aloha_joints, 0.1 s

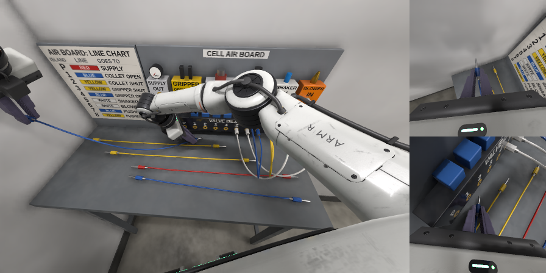R joints 92 -13 -120 46 -90 89 -39, 566 -61 17, 14 -48 -86, -98 -16 -7, 13. L joints 129 47 -122 97 84 -90 105, 546 380 245, 31 43 -85, 87 -49 7, 13. Torso joints 336. Base. Head -13 47. Camera 147 -18 484, 66 -16 -73, -23 -97 0
[2.260, 0.814, -2.127, 1.691, 1.459, -1.572, 1.831, 0.10, 1.597, -0.220, -2.097, 0.808, -1.575, 1.559, -0.687, 0.10, 0.336, 0.000, 0.000, 0.000, -0.231, 0.822]

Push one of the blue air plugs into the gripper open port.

[2.259, 0.818, -2.128, 1.693, 1.457, -1.571, 1.830, 0.00, 1.601, -0.224, -2.095, 0.806, -1.573, 1.562, -0.688, 0.00, 0.336, 0.000, 0.000, 0.000, -0.231, 0.822]
